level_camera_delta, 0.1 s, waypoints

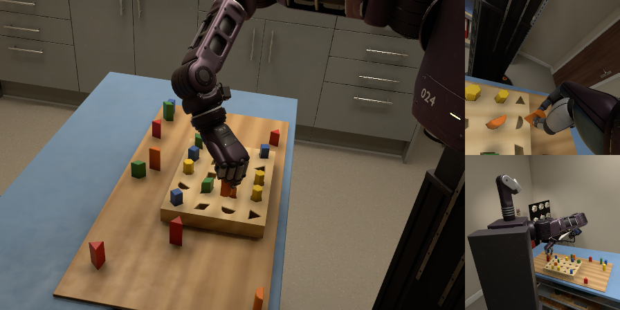R 41 555 701, 0 100 0, 73 0 -69, 3, tips 13 28 104, 13 48 105, 5 37 56, -8 34 50, -18 33 45. Base. Camera 675, 5 58 82, 100 -8 0

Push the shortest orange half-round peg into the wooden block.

R496499542500535500497t501511497i502488496m500500499r499500499l500500500 B500500500
